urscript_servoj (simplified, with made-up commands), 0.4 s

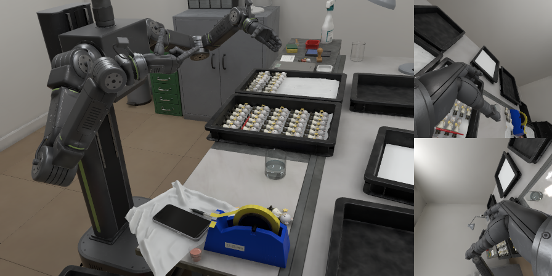R joints 15 48 19 136 -84 50 -60, 420 -191 430, 12 89 44, 88 11 -46, 60, tips 13 -11 103, 13 88 104, 5 36 63, -8 33 56, -18 33 50. L joints 28 60 -3 114 85 -56 89, 538 252 327, 26 -95 -19, -89 -32 33, 81, tips 13 10 103, 18 -89 104, 3 -89 105, -11 -90 102, -24 -88 86. Torso joints 636. Camera 835 -1004 647, -35 80 -48, 93 37 -6
right: servoj([0.2604, 0.8301, 0.3296, 2.3704, -1.4732, 0.8675, -1.0519])
right: rq_move(65)
right: set_thumb([0.013, -0.011, 0.103])
right: set_index([0.013, 0.088, 0.104])
right: set_middle([0.005, 0.036, 0.063])
right: set_ring([-0.008, 0.033, 0.056])
right: set_little([-0.018, 0.033, 0.050])
left: servoj([0.4925, 1.0465, -0.0577, 1.9860, 1.4821, -0.9782, 1.5575])
left: rq_move(0)
left: set_thumb([0.013, 0.010, 0.103])
left: set_index([0.018, -0.089, 0.104])
left: set_middle([0.003, -0.089, 0.105])
left: set_ring([-0.011, -0.090, 0.102])
left: set_little([-0.024, -0.088, 0.086])
set_torso([0.636])

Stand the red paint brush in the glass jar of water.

right: servoj([0.5718, 0.7664, -0.2036, 2.2904, -0.8238, 0.5662, -0.3395])
right: set_thumb([0.013, -0.010, 0.103])
right: set_index([0.014, 0.089, 0.104])
right: set_ring([-0.009, 0.033, 0.056])
right: set_little([-0.018, 0.032, 0.051])
left: servoj([0.4918, 1.0471, -0.0562, 1.9862, 1.4840, -0.9781, 1.5566])
